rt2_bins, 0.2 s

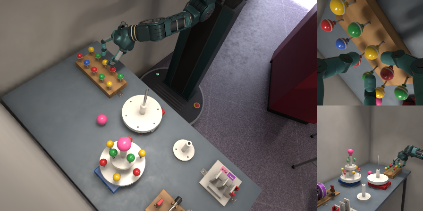R 437 -156 110, 49 -26 -83, -18 91 -39, 36, tips 0 -26 152, 23 13 153, -22 13 153. Camera 872 328 913, -45 -20 -87, -64 75 15

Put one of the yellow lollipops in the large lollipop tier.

0 131 122 119 128 127 127 193 128 128 128 128 128 128 128 128 128
